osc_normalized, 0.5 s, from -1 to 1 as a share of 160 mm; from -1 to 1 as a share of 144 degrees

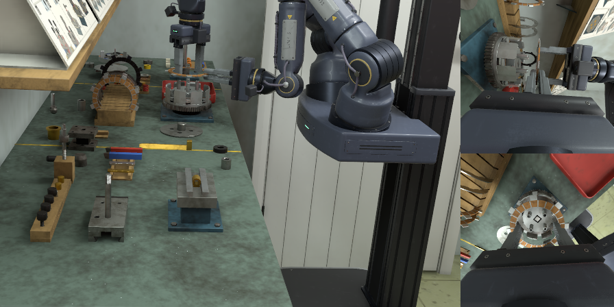R 508 -10 130, 0 0 -100, -73 -68 0, 66. L 453 12 123, 92 -40 0, 0 0 100, 6. Base. Camera 606 1759 507, -12 -94 -33, -99 11 7

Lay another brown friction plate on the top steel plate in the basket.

[0.000, 0.000, 0.000, 0.000, 0.000, 0.000, -0.26, -0.055, 0.025, 0.002, 0.000, 0.000, 0.000, 0.67, 0.000, 0.000, 0.000]
